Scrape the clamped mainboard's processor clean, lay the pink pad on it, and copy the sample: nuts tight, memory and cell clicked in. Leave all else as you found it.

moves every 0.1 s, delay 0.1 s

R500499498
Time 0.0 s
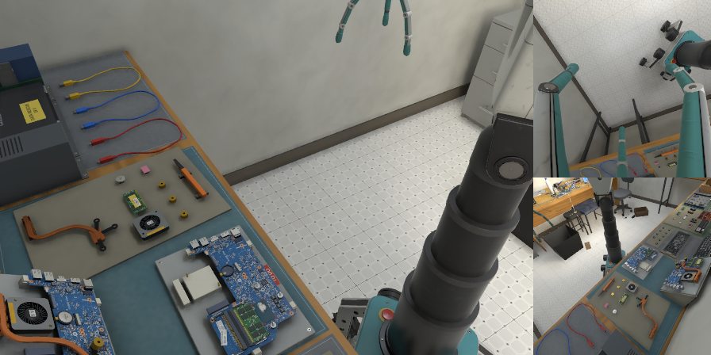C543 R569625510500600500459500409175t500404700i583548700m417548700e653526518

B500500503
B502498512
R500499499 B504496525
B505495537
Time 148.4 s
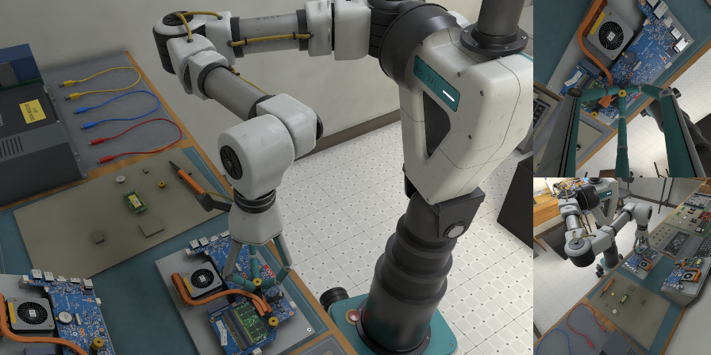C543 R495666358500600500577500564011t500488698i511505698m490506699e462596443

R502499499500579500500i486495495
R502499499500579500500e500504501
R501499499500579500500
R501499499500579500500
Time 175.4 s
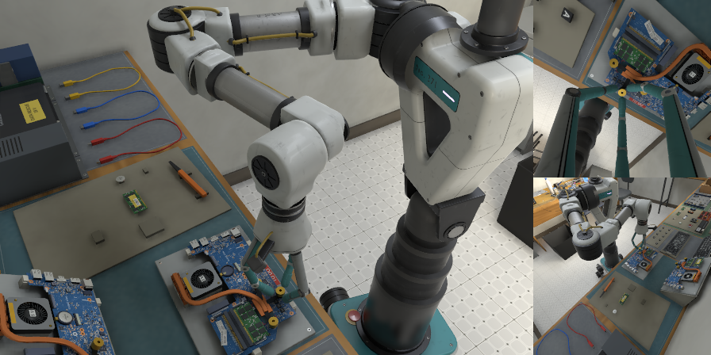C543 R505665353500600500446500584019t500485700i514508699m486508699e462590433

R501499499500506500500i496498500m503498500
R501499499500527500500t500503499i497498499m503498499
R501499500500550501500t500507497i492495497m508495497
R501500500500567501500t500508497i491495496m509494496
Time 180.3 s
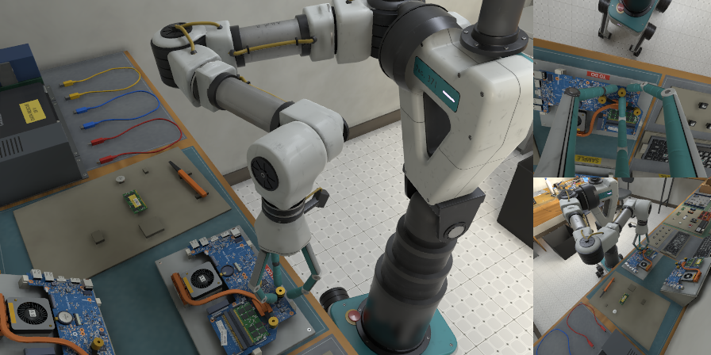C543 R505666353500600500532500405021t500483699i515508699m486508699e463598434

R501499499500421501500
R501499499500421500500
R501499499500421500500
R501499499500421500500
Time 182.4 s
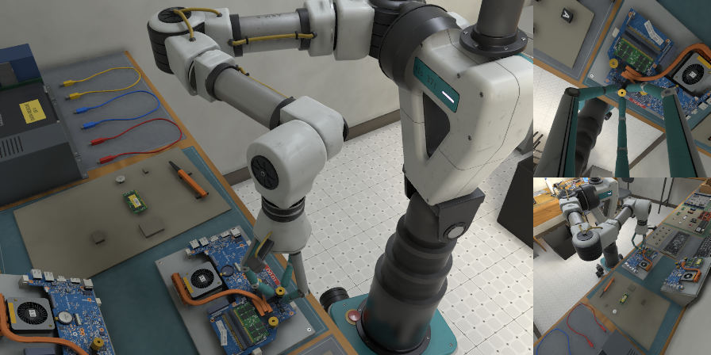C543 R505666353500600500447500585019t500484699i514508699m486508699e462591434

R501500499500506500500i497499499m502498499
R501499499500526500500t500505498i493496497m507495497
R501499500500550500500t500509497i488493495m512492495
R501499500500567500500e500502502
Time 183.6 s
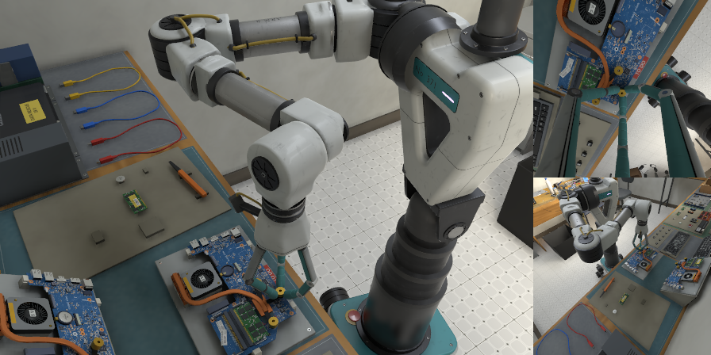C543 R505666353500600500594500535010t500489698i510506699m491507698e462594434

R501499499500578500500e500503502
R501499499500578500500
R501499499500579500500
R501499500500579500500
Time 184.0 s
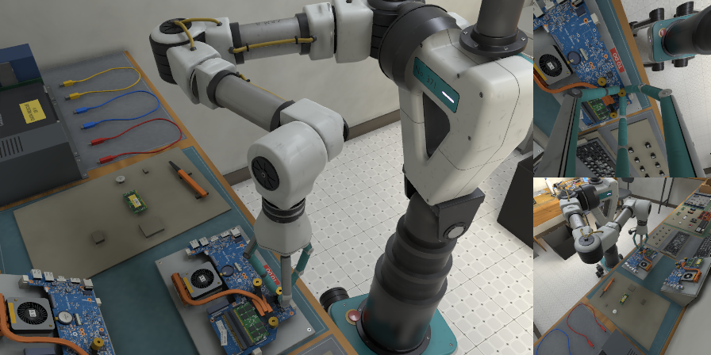C543 R505666353500600500586500450010t500488698i510505699m491507698e462596434

R501499500500579500500
R501499500500579500500
R501499500500579500500
R501499500500579500500i487494495m510489495
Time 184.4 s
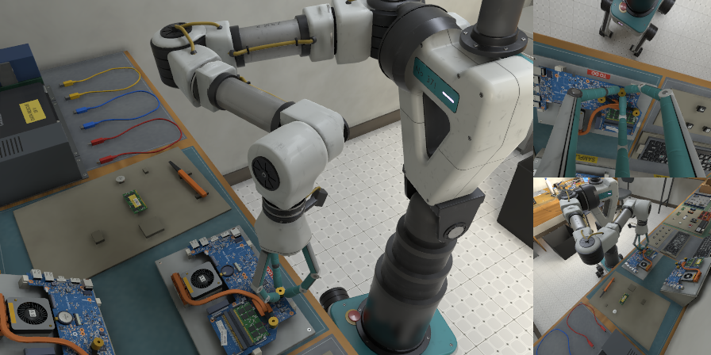C543 R505666353500600500526500403010t500488698i510505699m491507699e463598434

R501499500500579500500
R501499499500579500500
R501499499500579500500e501506502
R501499500500579500500
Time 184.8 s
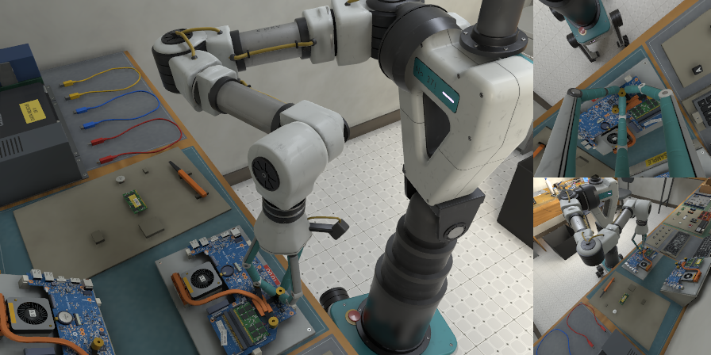C543 R505666353500600500441500420010t500488698i510506699m490506699e463601433

R501499500500579500500
R501499500500579500500
R501499500500574500500
R502499499500554500500
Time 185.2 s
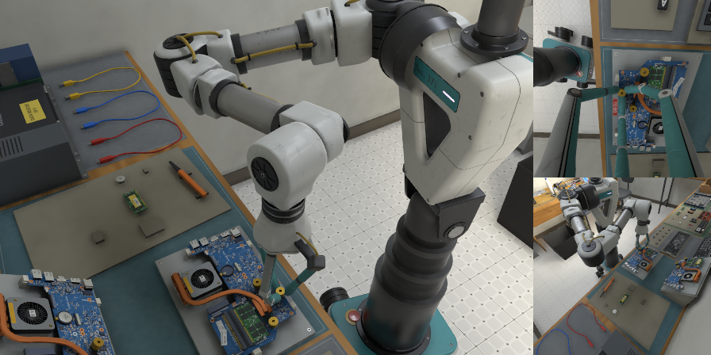C543 R505666353500600500400500496010t500488698i510506699m490506699e463604434

hold
Ri488492495
hold
hold
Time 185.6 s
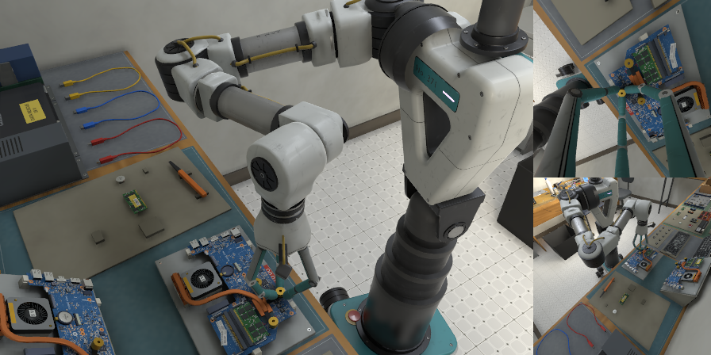C543 R505666353500600500414500551010t500488698i509506699m490506699e464605433

hold
Rt500505499i494496498m506495498
R502499500500495500500t500499500i499500500m500500501
R501499500500474500500i501500500m499500500
R501499500500451500500t500498500i501501500m499500500
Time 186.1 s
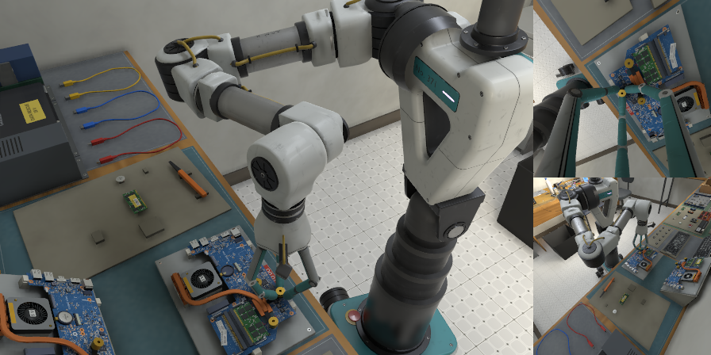C543 R505666353500600500414500551012t500488699i510506699m489507699e464605433

R501499499500433500500i501500499m499500499
R501499499500425501500t500499500
R501499499500422501500e498488502
R501499499500421500500
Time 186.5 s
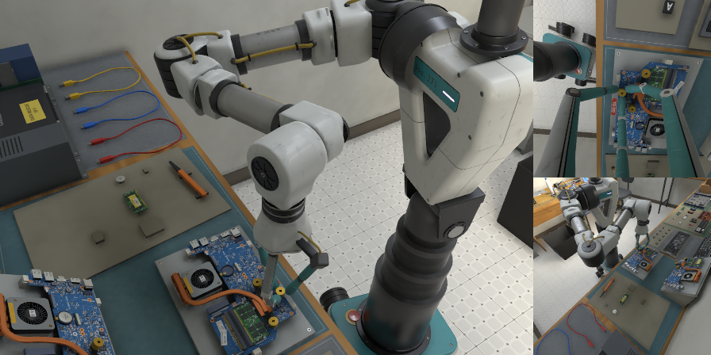C543 R505666353500600500402500479015t500486699i512507698m488507699e463603434

R501499500501421500500
R501499499500421500500
R501499499500421500500
R501499500500421500500i501501500m499501500
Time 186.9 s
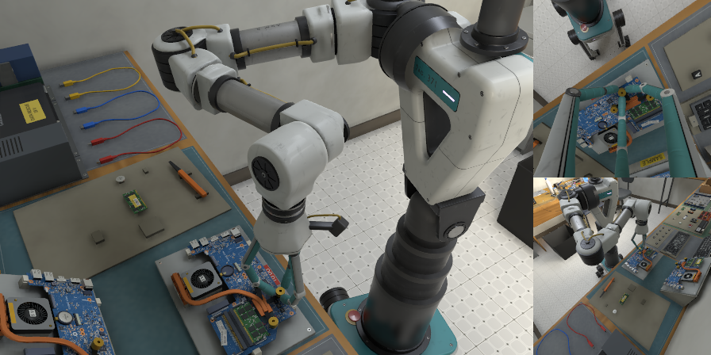C543 R505666353500600500456500410015t500486699i512507698m488507699e463600433

R501499500501421500500t500499501i502501501
R501499500501421500500
R501499499500421500500m499501501
R501499499500421500500t500499500m499501501
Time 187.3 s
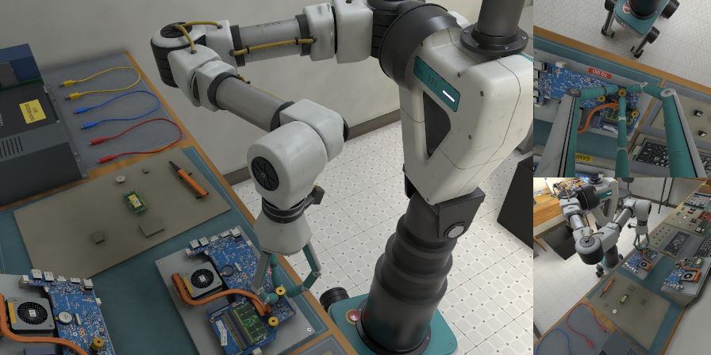C543 R505666353500600500542500409018t500484700i514508699m487508699e463598434

R501499499500421500500
R501499499500421500500t500499500i501500500m499500500
R501500499500421500500e499492502
R501500500500421500500
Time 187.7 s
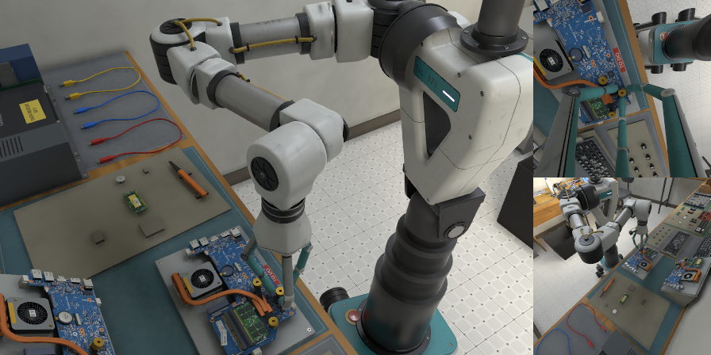C543 R505666353500600500597500476020t500484700i514508699m486508700e462596434

R501499500500421501500
R502499500500421501500
R501499499500421500500
R501499499500421500500
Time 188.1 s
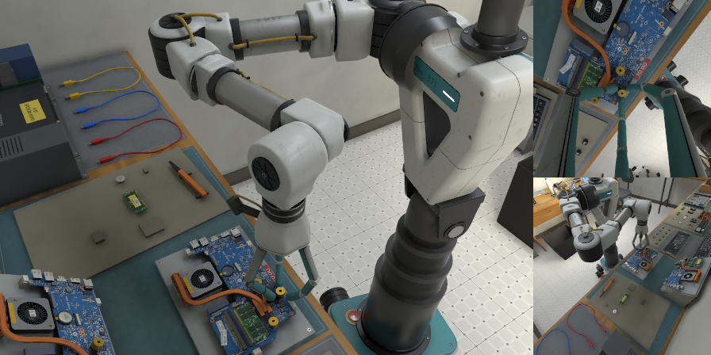C543 R505666353500600500579500561021t500484700i515508699m485508699e462593433

R501499499500421500500
R501499500500421500500
R502499500500421500500
R501499500500425500500
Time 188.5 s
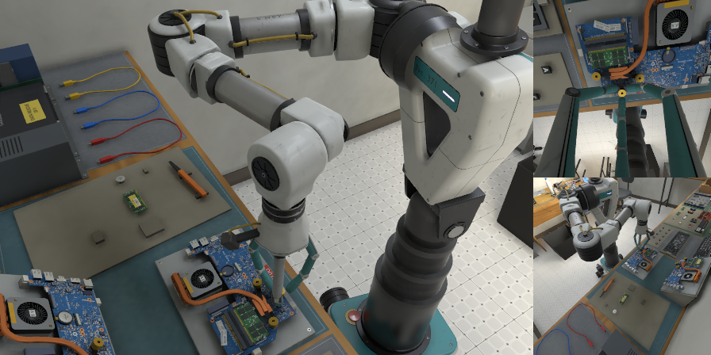C543 R505666353500600500502500600021t500484700i515508699m485508699e462592433

R501499499500446500500
R501499499500470500500
hold
hold
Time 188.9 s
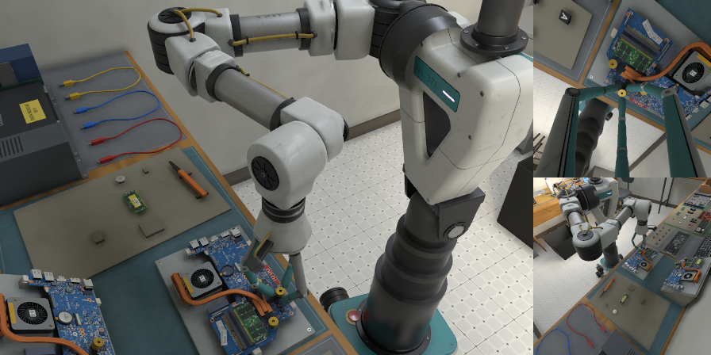C543 R505666353500600500447500585021t500484700i515508699m485508699e462591434

hold
hold
R501500500t500505500i496498500m504498500
R501500500500501500500
R501500500500502500500t500505500i496498500m504498500
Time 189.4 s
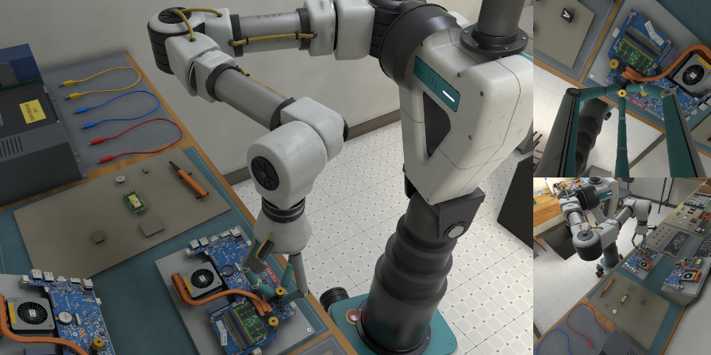C543 R505666353500600500446500584016t500486700i513507699m487507700e462591434

R501499499500507500500t500502499i498499499m502499499
R501499499500527500500t500506497i493496497m507496497
R501499500500549500500t500508497i491495496m509494496e500500501
R501499500500567500500t500509497i490495496m510493496
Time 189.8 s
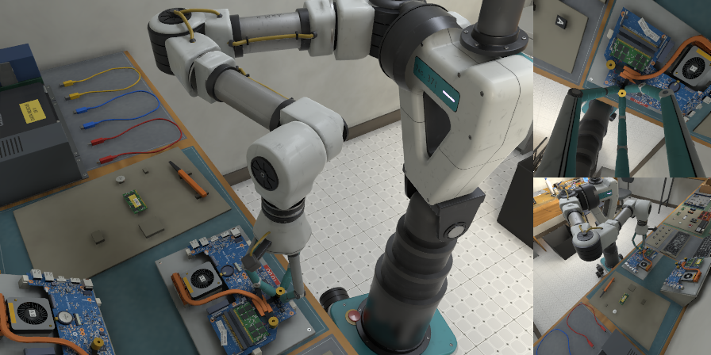C543 R505666353500600500461500592012t500488699i511505699m489507699e462591434

R501499500500575500500
R501499500500578500500i489496496m510493496
R502499500501578500500t500510497i487495496m512492495
R502499499501579500500t500511496i486495495m513491494
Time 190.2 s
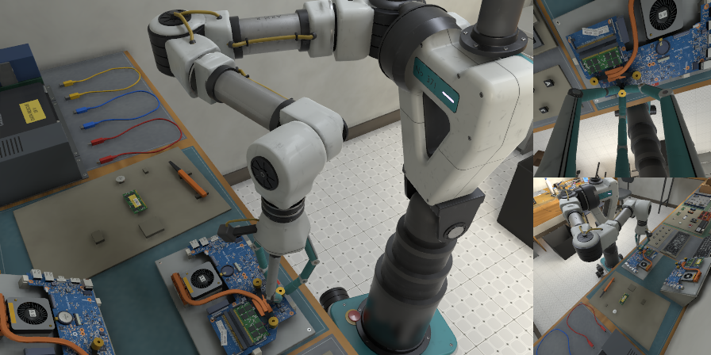C543 R505666353500600499531501595011t500489699i511505698m490507699e462592434

R502499499500579500500
R502499499500579500500
R501499499500579500500
R501499499500579500500
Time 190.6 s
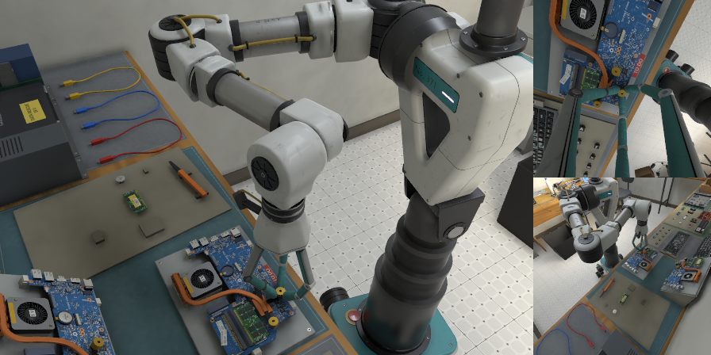C543 R505666353500600500597500525010t500489699i510505698m490506699e462594434

R501499499500579500500e501504501
R502499499500579500500t500510497i486496495m512490495
R501499499500579500500
R501499499500579500500
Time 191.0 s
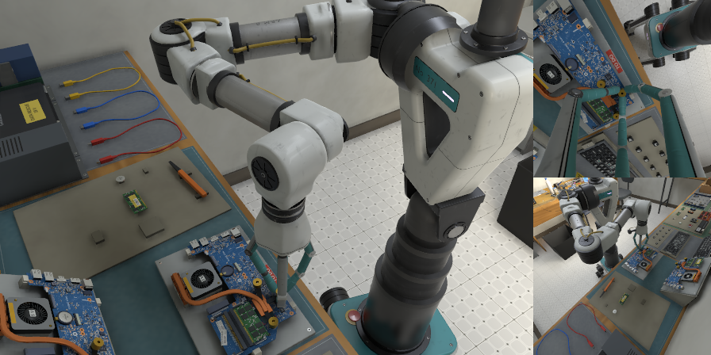C543 R505666353500600500580500440010t500489699i510505698m490506699e462596434

R501499499500578500500
R501499499500578500500
R501499499500579500500
R501499499500579500500
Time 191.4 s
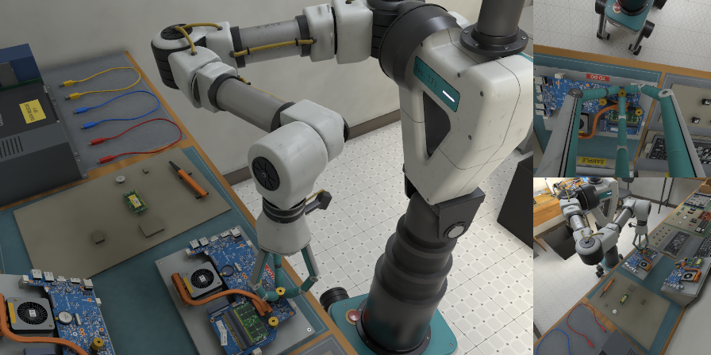C543 R505666353500600500504500400010t500489699i510505698m490506699e463599434

R500499499500579500500e500505502
R500499499500579500500
R500499499500579500500
R501499499500579500500
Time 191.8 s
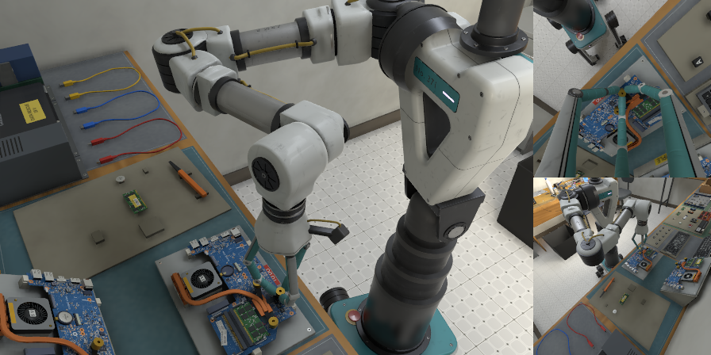C543 R505666353500600500424500434010t500489699i510505698m490506699e463601433

R501499500500579500500
R501499500500579500500
R501499500500575500500
R501499500500554500500
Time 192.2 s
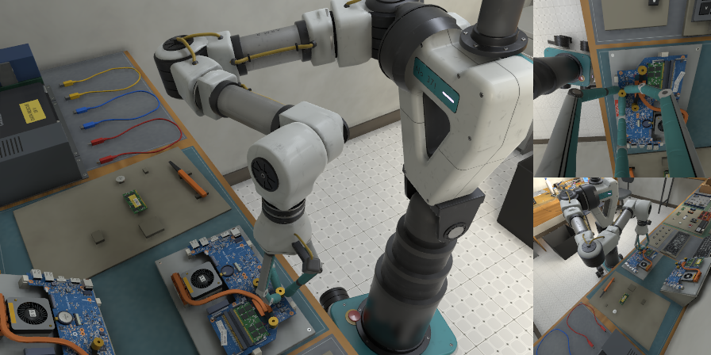C543 R505666353500600500402500518010t500489699i510505698m489506699e463604433

R501499500500530501500
hold
hold
hold
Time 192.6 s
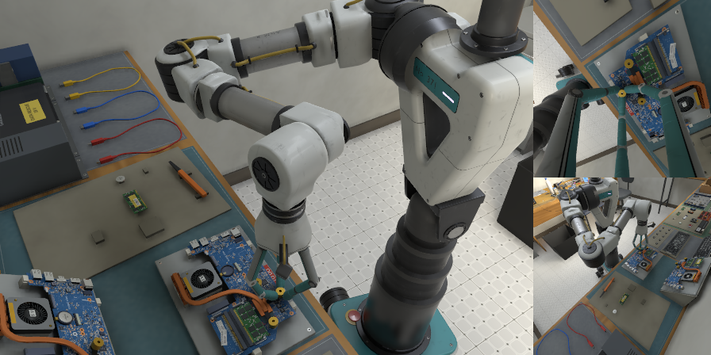C543 R505666353500600500414500551010t500489699i510505698m489506699e464606433

hold
Rt500505499i493498498m507495498
R501499500500495500500t500501500i499500500m500500501
R501499500500474500500t500499500i501501500m499500500
R501499500501450500500t500499500i501501500m499501500
R501499500501433500500t500498499i502501499m498501499
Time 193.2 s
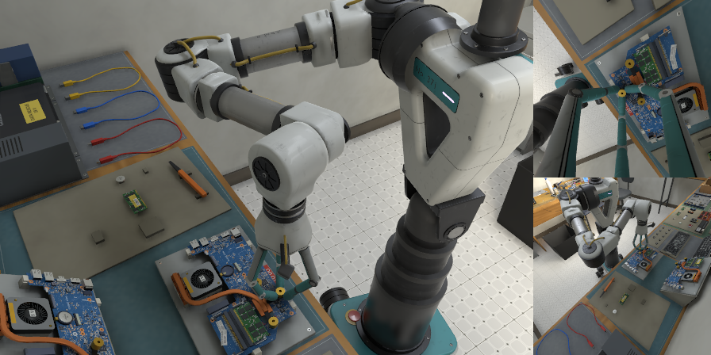C543 R505666353499600500411500545013t500487699i511506699m488506700e464605433

R501499499501425500500
R501499499500423500500i501500500e498489503
R501499499500422500500
R501499499500421500500t500499501i501500501
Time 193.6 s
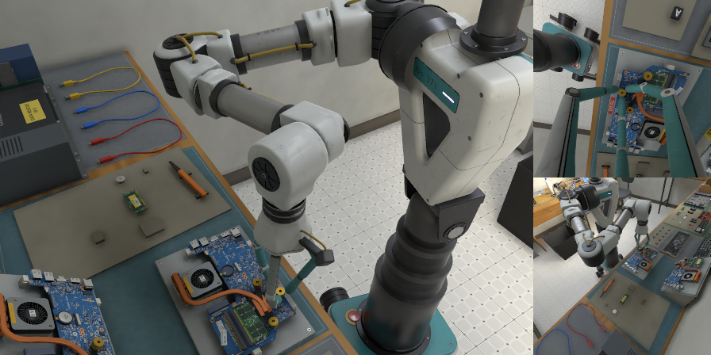C543 R505666353500600500405500468017t500485698i513507698m487507699e463603433

R501499499500421500500t500498501i501501501m499501501
R501499499500421500500
R501499500501421500500i501501500
R501499500501421500500
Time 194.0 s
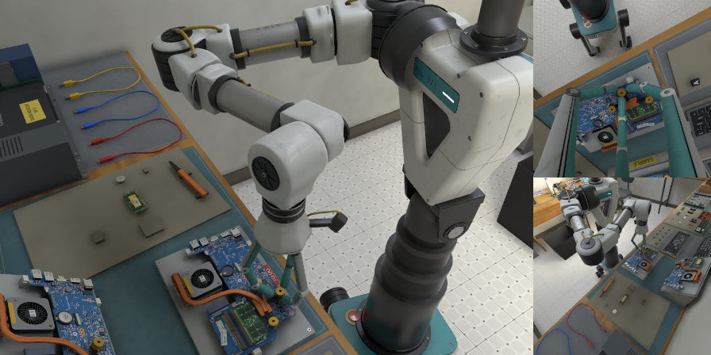C543 R505666353500600500465499406020t500484699i514508699m486508700e463600434

R501500499501422500500
R502500499500422500500
R502499499500421500500
R502499500500421500500
